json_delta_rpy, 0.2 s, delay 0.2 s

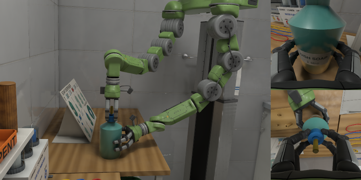R 583 99 966, 1 0 -100, 39 92 0, 26, tips 19 -21 146, 18 21 145, -18 21 145, -18 -21 146. L 579 99 849, 98 2 -21, 2 -100 0, 92, tips 18 54 147, 18 -54 147, -18 -53 147, -18 54 147. Base. Camera 991 1092 1308, -46 -87 -20, -89 46 5

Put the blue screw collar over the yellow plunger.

{"right": {"rotation": {"roll": -0.2, "pitch": 0.1, "yaw": -1.2}, "grip": 0.21, "thumb": {"thumb_x": 0.5, "thumb_y": -7.9, "thumb_z": 2.1}, "index": {"index_x": -1.5, "index_y": 11.0, "index_z": 3.0}, "middle": {"middle_x": -1.5, "middle_y": 10.6, "middle_z": 3.0}, "ring": {"ring_x": -1.5, "ring_y": -11.2, "ring_z": 3.0}}, "left": {"grip": 0.61}}
